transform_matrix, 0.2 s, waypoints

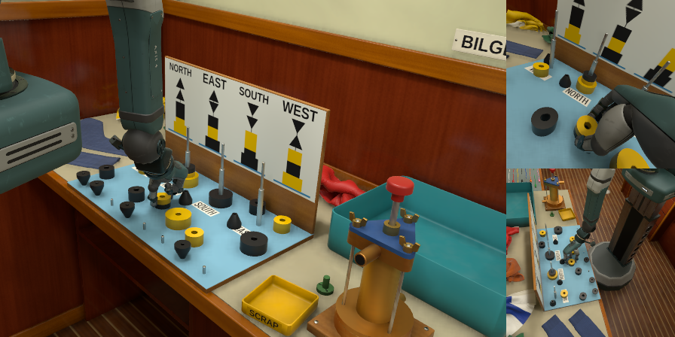R 584 112 852, 10 33 -94, 96 -27 0, 18, tips 15 23 124, 16 70 125, 7 43 71. Camera -267 -483 1400, 83 37 -41, 43 -90 6
matrix: 0.254 0.962 0.095 0.584 0.904 -0.272 0.331 0.112 0.345 0.002 -0.939 0.852; gripper: 0.018; thumb: 0.015 0.023 0.124; index: 0.016 0.070 0.125; middle: 0.007 0.043 0.071

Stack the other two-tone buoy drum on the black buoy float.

matrix: 0.259 0.961 0.097 0.585 0.903 -0.277 0.329 0.107 0.344 0.003 -0.939 0.871; gripper: 0.004; thumb: 0.016 0.036 0.121; index: 0.016 0.057 0.123; middle: 0.007 0.043 0.068
